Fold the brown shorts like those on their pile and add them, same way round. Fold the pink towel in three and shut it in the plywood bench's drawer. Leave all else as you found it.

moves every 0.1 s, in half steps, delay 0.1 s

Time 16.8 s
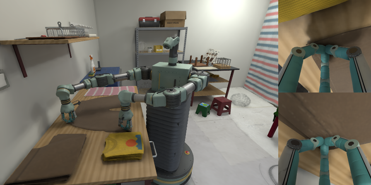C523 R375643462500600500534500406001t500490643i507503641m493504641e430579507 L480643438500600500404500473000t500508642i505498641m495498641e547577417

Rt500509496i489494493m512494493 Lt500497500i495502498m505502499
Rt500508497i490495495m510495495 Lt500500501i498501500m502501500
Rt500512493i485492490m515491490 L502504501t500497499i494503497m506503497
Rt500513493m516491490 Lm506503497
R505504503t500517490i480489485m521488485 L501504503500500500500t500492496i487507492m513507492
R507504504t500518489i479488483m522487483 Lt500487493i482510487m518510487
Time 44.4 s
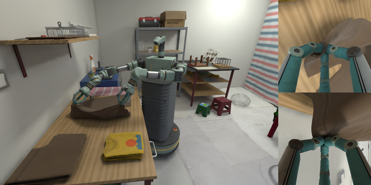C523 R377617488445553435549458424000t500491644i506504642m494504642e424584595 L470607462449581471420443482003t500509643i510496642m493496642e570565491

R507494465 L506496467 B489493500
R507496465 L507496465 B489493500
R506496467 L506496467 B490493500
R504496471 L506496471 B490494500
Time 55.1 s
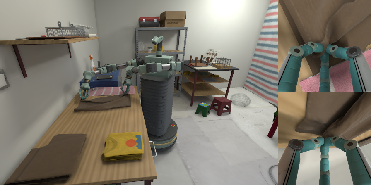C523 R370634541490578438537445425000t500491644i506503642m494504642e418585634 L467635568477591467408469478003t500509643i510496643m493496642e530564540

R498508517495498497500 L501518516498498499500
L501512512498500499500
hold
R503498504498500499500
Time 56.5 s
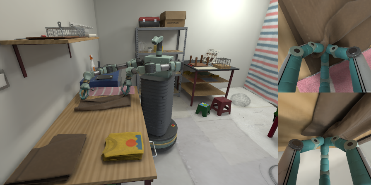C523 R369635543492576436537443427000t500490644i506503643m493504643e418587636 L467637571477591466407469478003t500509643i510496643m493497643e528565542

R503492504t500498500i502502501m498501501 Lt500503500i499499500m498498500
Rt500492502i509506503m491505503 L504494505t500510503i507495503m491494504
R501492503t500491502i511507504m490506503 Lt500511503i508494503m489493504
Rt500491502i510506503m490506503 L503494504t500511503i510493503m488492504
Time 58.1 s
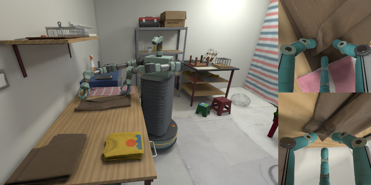C523 R369633544492577437537443426038t500473647i523513647m477514647e418586637 L468635572477591466407469478043t500529647i526485647m475485647e529564542

R509464509508502502500t500497500i503502500m497502500 L517462489503500504500t500503500i503498500m497498500
R511458513510502503500t500496500i504502500m497502500 L517456484503500504500t500504500i503498500m496498500
R514454516512500504500m497502500 L516452482504502505500i503498500
R517450520516496504500t500495500i505503500m495503500 L517446475505502507500t500505500i505498500m495497500
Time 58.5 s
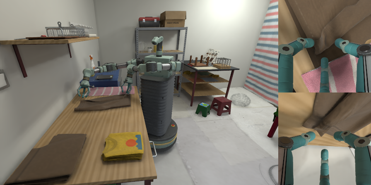C523 R370628546490580440537447423047t500468647i527516647m473516647e417582638 L470629570475591468408467478052t500534647i529483647m471483647e532560539

R522446523522490505500i503502500m497502500 L518444469509502509500t500503500i503498500m497498500
R528444528529484506500t500494500i505503500m495503500 L520440461511502510500t500506500i505497500m495497500
R533442531533482506500t500497500i503502500m497502500 L520440457513504509500t500503500i503498500m497498500
R540444537535480507500t500495500i505503500m495503500e499444488 L521442452513504509500t500506500i505497500m495497500e541490461
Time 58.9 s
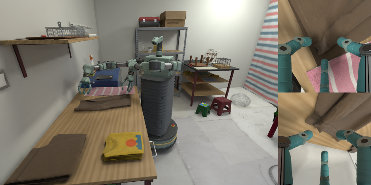C523 R373620550492587451543459420059t500462647i532519647m468519647e417575638 L472621564470592473409464478063t500540647i534480647m466480647e539557531

R543446538533480506500m497502500 L520444449511504508500t500503500i503498500m497498500e556496448
R544450541531482505500t500495500i505503500m495502500 L520450449511502510500t500505500i505497500m495497500
R544454541529484506500i503502500 L517454450509502509500i503498500m497498500
R543458538527486505500t500496500i504502500m496502500 L516458452510502507500t500505500i504498500m496498500
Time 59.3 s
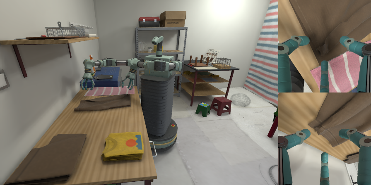C523 R379613556493594465552474419069t500457647i537521647m463521647e417568638 L474613557466592479411461477074t500545647i539477647m461477647e548556523

R541462535523486503500 L514462456508502506500
R530474525 L511472470
L508484484
R510492507504498500500
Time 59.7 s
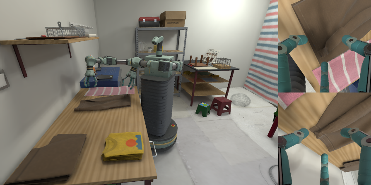C523 R384609560493596474557483420074t500455647i539522647m461522647e417564639 L476609551463591483412460476079t500548647i541476647m459476647e554555519

hold
hold
hold
hold
hold
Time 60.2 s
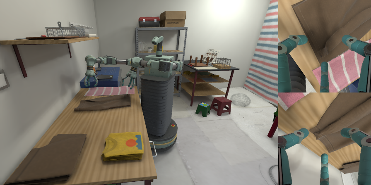C523 R384608561493597475558483420074t500455647i539522647m461522647e417563639 L476608551463591483412460476079t500548647i541476647m459476647e554555519

R520500497502502501500t500498500i502501500m498501500 L503498495501500498500
R535502493504504500500t500496500i503502500m497502500 L501500489502500496500t500499500
R549506492507504499500 L499500484503500495500
R556506493509506500500t500497500i503502500m497502500 L500502482503500495500
R558508492510506498500t500497500i503502500m497502500 L500504482504500493500
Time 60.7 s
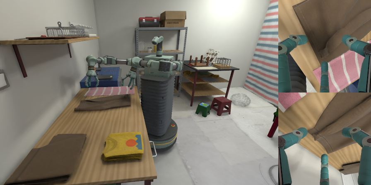C523 R389609560493597478556485419080t500451647i542524647m458524647e417564638 L476609549465592484411462476079t500548647i541476647m459476647e554555519

R561508491510506498500t500496500i503502500m496502500 L500504482504500493500
R561510491510506498500t500496500i503502500m497502500 L499506481504500493500
R564512490512506499500t500496500i503502500m497502500 L499508479504500493500
R564514490513508498500t500496500i504502500m496502500 L498512478505500491500
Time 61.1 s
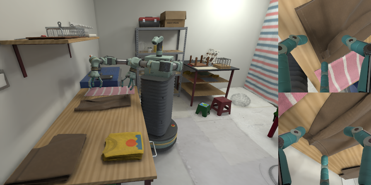C523 R398611558493598483553489416089t500447647i545526647m455526647e417564636 L475610546468594485409466475079t500547647i541476647m459476647e554556519

R566514490513508498500i504502500m496502500 L499514477505500491500t500499500i499501500m501501500
R565516489513508498500t500496500i504502500m496503500 L497518476506500489500i499500500m501500500
R564518490514508498500i503502500m497502500 L497520476506500489500
R561520491515510497500t500495500i505503500m495503500 L497522476506500489500
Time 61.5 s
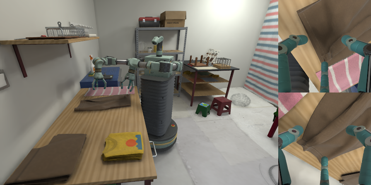C523 R407614557493599490549495413099t500443647i550529647m450529647e418564632 L475613543473596488408471474078t500547647i541477647m459476647e554557519

R557520491515510497500i503502500m497502500 L495524475504500488500t500499500i499501500m501501500
R552520491515510497500t500494500i505503500m495503500 L494526477504500488500
R545522492514510498500t500497500i503501500m497501500 L494528477504500488500
R539524495517510498500t500494500i506503500m494503500 L494528477506500489500
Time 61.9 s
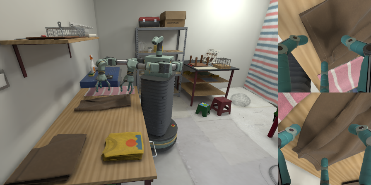C523 R416618555495600499545501411110t500437647i554531647m445532647e419564626 L474617539480597491406478474076t500546647i540477647m460477647e552559520

R530524495516510499500t500497500i503502500m498501500 L494530477506500489500t500498500i499501500m502501500
R522524498514510498500t500494500i506504500m494503500 L495530479506500489500t500499500i499500500m501500500
R514522498514510498500t500497500i502502500m497502500 L495530479506500489500i499501500m501501500
R509522500513508500500t500494500i505503500m494503500 L496532482506500489500i499500500
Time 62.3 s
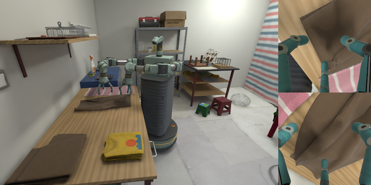C523 R420622555496600507540508409122t500431647i560535647m440534647e420565621 L473622535486599494405485473074t500545647i539477647m461477647e549562521

R504522500512508502500t500497499i503501499m497502499 L496532482503500490500t500498500i499501500m502501500
R503522499509508505500t500495500i505503499m495503499 L495536484503500490500t500499500i499500500m501500500
R503522499509508505500t500497500m498502499 L494536486503500490500t500498500i498501500m502501500
R504522500507506504500t500495500i504503500m496503500 L495536488505500491500t500500499i499500500m500500499
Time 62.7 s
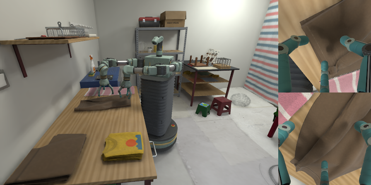C523 R420626555495599514536514408133t500425647i565537647m435537647e421566617 L472628532491600496404491473072t500544647i538478647m462478647e546565523

R504522500507506504500t500498500i502501500m498501500 L495536488505500491500
R504520500507506504500t500496500i503502500m496502500 L497536489504500493500
R503518499507506504500i502501500m498501500 L497536489504500493500t500499500i499501500m501501500
R502518501507504504500t500497500i503502500m497502500 L497534492504500493500i500501500m500500501
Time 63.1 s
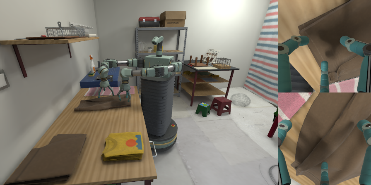C523 R421630555494598518532519407142t500420646i569540646m431540646e422568615 L470634530496600498404496473071t500544646i538478647m462478646e543568526

R502516501505504503500t500498500 L497530492
L500522496502500496500
hold
hold
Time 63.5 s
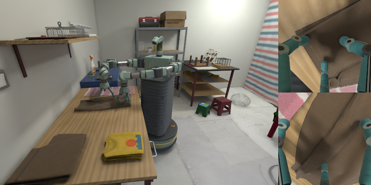C523 R420632555493598521530522407142t500418646i571541646m429541646e422569613 L470638529499600500404499473070t500543646i538479647m462478647e541571528

R504498502
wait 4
L502500501
L502502501
L504504502
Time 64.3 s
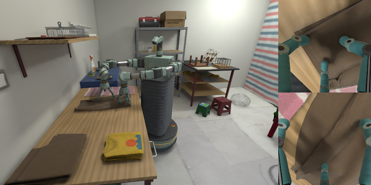C523 R421633555493598521530522407142t500418646i571541646m429541646e422569613 L470639529499600500404499473070t500543646i538479647m462478647e540571528

L504504500
hold
L504504500
L504504502
